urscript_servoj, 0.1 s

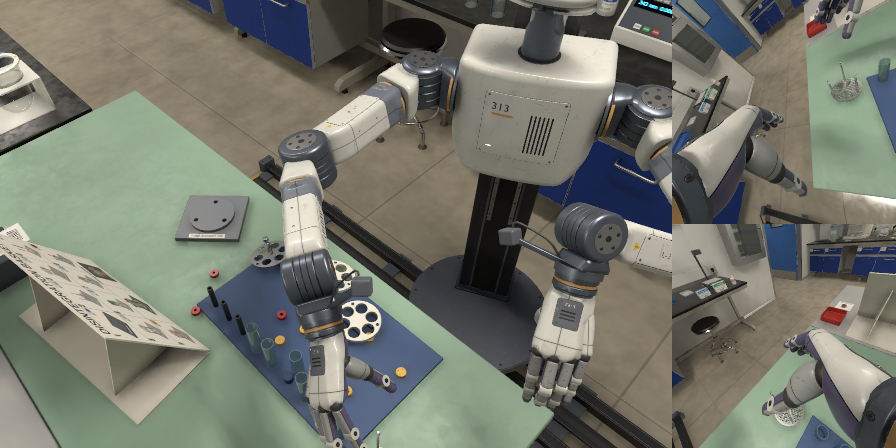R joints 87 27 -74 56 91 -47 43, 782 -90 244, 4 68 -73, 100 -6 1, 96, tips 15 -7 124, 21 103 125, 4 104 125, -12 105 122, -28 104 103. L joints 80 31 -60 100 52 -97 56, 608 112 230, 0 0 -100, -100 0 0, 96, tips 15 12 123, 21 -106 124, 4 -106 125, -13 -107 122, -28 -104 102. Torso joints 628. Base. Camera 1084 14 1008, -61 -28 -74, -37 93 -6
servoj([1.5240, 0.4648, -1.2976, 0.9816, 1.5954, -0.8209, 0.7522]) # right
rq_move(0) # right
set_thumb([0.015, -0.007, 0.124]) # right
set_index([0.021, 0.103, 0.125]) # right
set_middle([0.004, 0.104, 0.125]) # right
set_ring([-0.012, 0.105, 0.122]) # right
set_little([-0.028, 0.104, 0.103]) # right
servoj([1.3996, 0.5331, -1.0487, 1.7447, 0.9025, -1.7004, 0.9802]) # left
rq_move(0) # left
set_thumb([0.015, 0.012, 0.123]) # left
set_index([0.021, -0.106, 0.124]) # left
set_middle([0.004, -0.106, 0.125]) # left
set_ring([-0.013, -0.107, 0.122]) # left
set_little([-0.028, -0.104, 0.102]) # left
set_torso([0.628])
set_base([0.000, 0.000, 0.0000])

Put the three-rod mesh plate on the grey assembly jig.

servoj([1.4314, 0.4727, -1.3141, 0.9957, 1.5713, -0.7311, 0.7276]) # right
set_thumb([0.015, -0.010, 0.123]) # right
set_middle([0.004, 0.105, 0.125]) # right
set_ring([-0.013, 0.105, 0.122]) # right
set_little([-0.028, 0.103, 0.103]) # right
servoj([1.3959, 0.5343, -1.0503, 1.7461, 0.8999, -1.6974, 0.9811]) # left
set_torso([0.630])
set_base([0.000, 0.000, -0.0004])
